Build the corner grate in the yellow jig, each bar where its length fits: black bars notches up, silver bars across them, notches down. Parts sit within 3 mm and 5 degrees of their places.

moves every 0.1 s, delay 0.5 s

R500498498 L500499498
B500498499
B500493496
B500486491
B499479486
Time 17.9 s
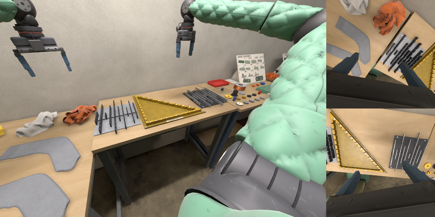C533 R532521439500600500575500566110e625489356 L378529375500600500576500565110e341492255 E458533

B499472482
B499467479
B498461475
B498456472
B498454471
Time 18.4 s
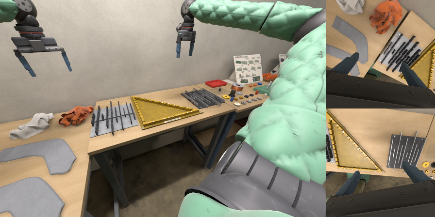C533 R533521440500600500575500566110e626490356 L379529375500600500576500565110e343492256 E458533

B498451468
B497449467
L500498498 B497447466
B497448467
B498451468
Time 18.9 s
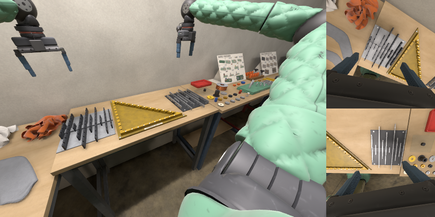C533 R532521439500600500575501566110e625490356 L379529375500600500576500565110e341492255 E458533

B498454470
B498457472
B498461475
B499467479
B499472482
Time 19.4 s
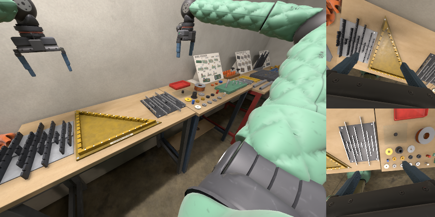C534 R532521439499600499575501566110e624490355 L379528375500600500576501565110e341492254 E458533

B499480486
B499486491
B500493496
hold
hold
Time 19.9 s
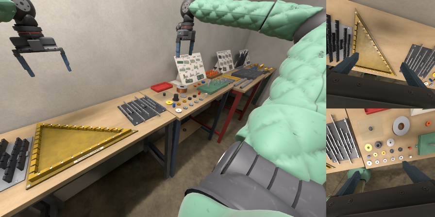C534 R531521439500600499575501566110e624489355 L378528375500600500576500565110e340492254 E458533

hold
hold
R502499499
E513501
E540504
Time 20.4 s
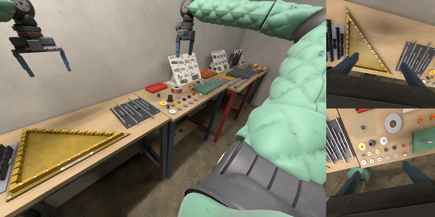C533 R531521439500600500575500566110e624489355 L378529375500600500576500565110e340492254 E458533

E575508
L499499498 E606511
E625513
E629514
E617513
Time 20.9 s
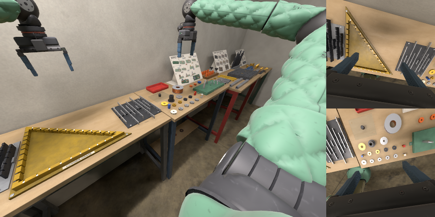C534 R542521437500600500579501562110e631489349 L386528381500600500579500561110e342492262 E461534

E588510
hold
hold
hold
hold
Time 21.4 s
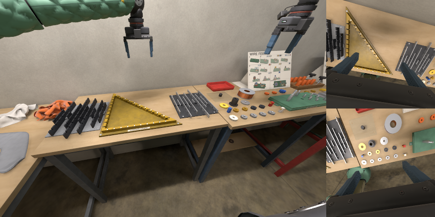C537 R651520374500600500600501506110e674488251 L491527417500600500600500505110e388491345 E496537

hold
hold
hold
hold
hold
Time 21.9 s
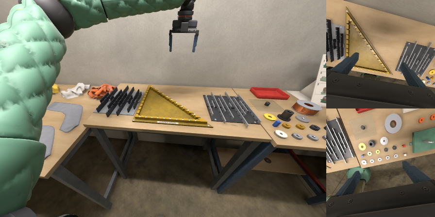C539 R674519344500600500599500488110e674488219 L523527415500600500599500487110e409491362 E506539

R500499498
R501500497500501500500
R502501495
R503502494500501501500
R504502494501502501500
R505503493501502501500e501503500
R506505492500502501500e501502500
R506506492500503501500e502504500
R507507492501503501500e504508499
R507508491501503501500e504509499
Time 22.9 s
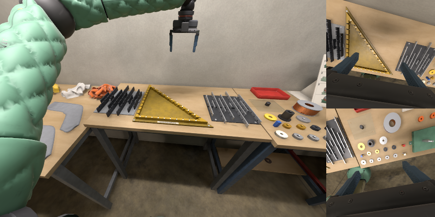C539 R676521343499600500599501486110e676491217 L524527415500600500599500487110e409491362 E506539

R508509490500503502500e504510498
R508510490500503502500e505512498
R508512490500503502500e505513498
R507512490501504502500e505513497
R507514491501504503500
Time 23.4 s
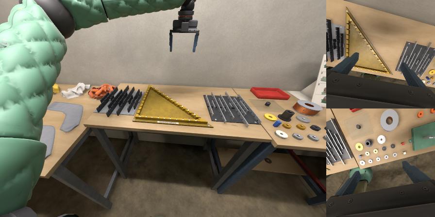C539 R679525339497600501598504482110e677495213 L523527415500600500599500487110e409491362 E506539

R506515491500504503500
R505518492500503503500
R504518493500503503500
R503519494500503503500
R502519495500503503500e507523502
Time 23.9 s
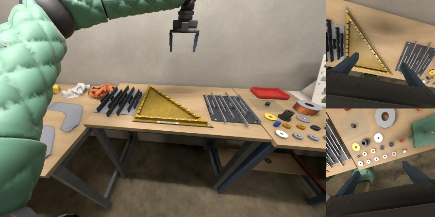C539 R684532335492600503597508475110e680503208 L523527415500600500599500487110e409491362 E506539

R500520496500503503500e508527504
R498522497500503503500e508528505
R497522499500502503500e507527506
R495522501500502504500e508532509
R493522503500502504500e508533512
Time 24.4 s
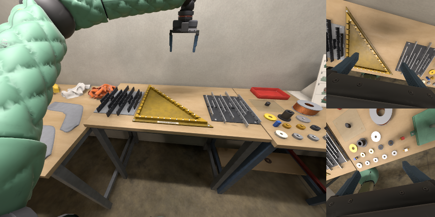C539 R687542332487599504594514470110e682513205 L523527415500600500599500487110e409491363 E506539

R491522505500501503500e508535514
R489522507500500503500e508537517
R486521509500500503500e507535519
R484520510500500503500e506533520
R483519512e506534522
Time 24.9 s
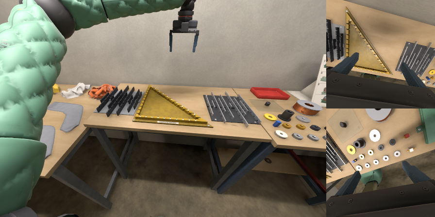C539 R686555332480598505592520465110e685525205 L523527415500600500599500488110e409491363 E506539

R481517514500500502500
R479516515499499502500
R478516515499498502500
R476513517500498502500
R474512518e501523529 Le508503503
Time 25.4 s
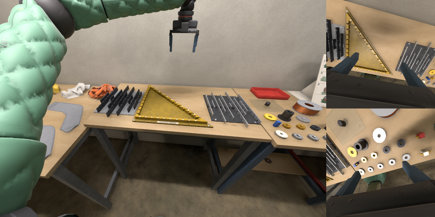C539 R680567337474597504590525465110e688539211 L523527415500600500599500487110e409491362 E506539

R474510518500498501500e501521530
R471508519e500518533
R470507520499497500500e499515534 Le508503503
R470505519499497499500e499511532
R470502518500497499500e498508532
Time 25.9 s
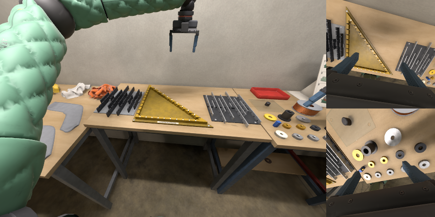C539 R670576345471596503590528466110e689547219 L523527415500600500599500488110e409491362 E506539

R470501518500497499500e497506533
R471500517500497499500e496507533
R470499517500497498500e496504532
R470499516500497498500e496501530
R472496515501497497500e495498530
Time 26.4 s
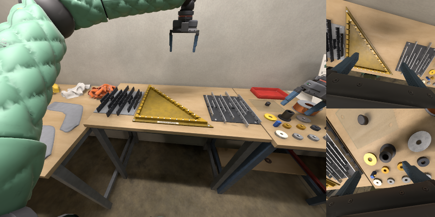C539 R654581357471596500591528470110e689554236 L523527415500600500599500487110e409490362 E506539

R472495514501497497500e494497531
R472494513500497497500e494494530
R474494512500497497500e493495530
R475493511501497496500e494493527
R477494510501498496500e494492524
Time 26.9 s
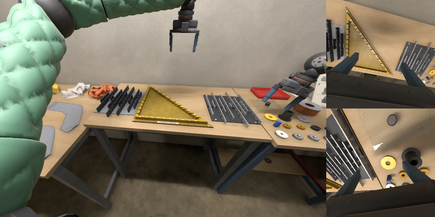C539 R641581366474596499593525475110e688554247 L523527415500600500599500488110e409490362 E506539

R478492509501498496500e493491525 Le507505504
R478492508500498496500e492491525
R479492507500498496500e492491524
R481492507501498496500e493489520
R483493506501498496500e493490519
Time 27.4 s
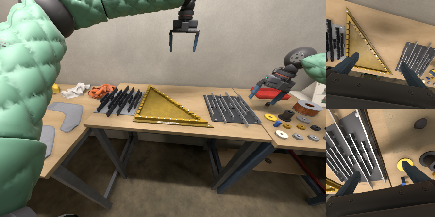C539 R627579373480598498596519480110e686551259 L524527415500600500599500488110e409490362 E506539

R484493505501499496500e493491518
R485493504501499497500e492489518
R487492503501499497500e493488515
R488492503501499497500e493489515
R489493503501499497500e493491515
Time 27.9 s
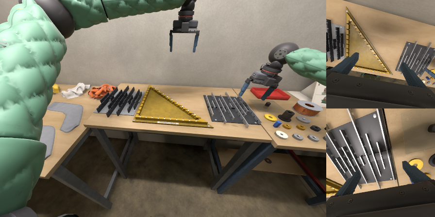C539 R617577378487599498598512484110e683545269 L524527415500600500599500488110e409490362 E506539

R491495502500499497500e494493513
R492494502500499497500e495494511
R493495502501500497500e494495512
R493495501501500498500e495495510
R494495500e496496508
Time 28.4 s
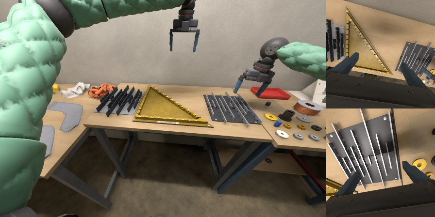C539 R610573381494600499599506486110e680538275 L524527415500600500599500487110e410490362 E506539

R496496500500499499500e496497508
R497497500
hold
R498498499
hold
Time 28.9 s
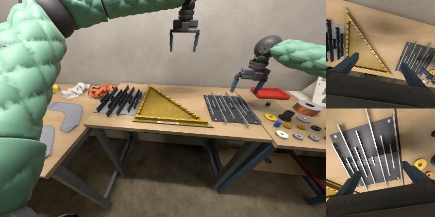C539 R606572382499600500599501487110e678534279 L524527415500600500599500487110e410490362 E506539

hold
hold
hold
R499497499
R498496498
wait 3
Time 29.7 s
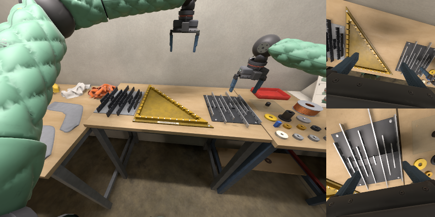C539 R605571382499600500599501488110e678533280 L524527415500600500599500487110e410490362 E506539

R499502499500500499460 L493498498500500500460
R499506499501500499460 L486499497500500500460
R498512498501500500460 L474499496500500500460
R498518498500501500460 L463499495500500500460
R499525499500501499460 L453500493500500500460
R499527500500500499460 L448502493500500499460e460509490
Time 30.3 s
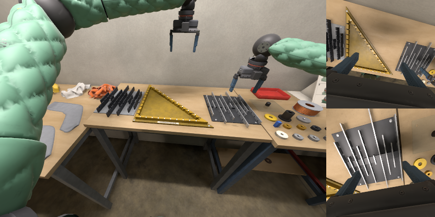C539 R605571382500600500599500488107e678533280 L523527415500600500599500487110e409490362 E506539

R499526499e499508503 L446506493500500499468e458510488
R500522498 L446509492500500500500e459513488
R500514499 L446513492e460517488
R500509499 L446516492e460519486
L444520493e458521484
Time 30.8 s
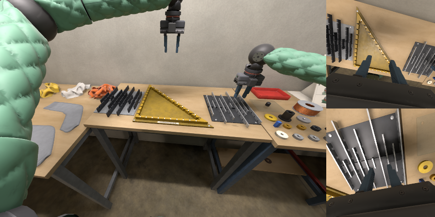C539 R605582382501600500599499487015e679537280 L503528412500600500599500487029e390493357 E506539

L445522493e461521483
R499498499 L445526492e462523482
R499499499 L445530492e462525480
L445532492
L446534492
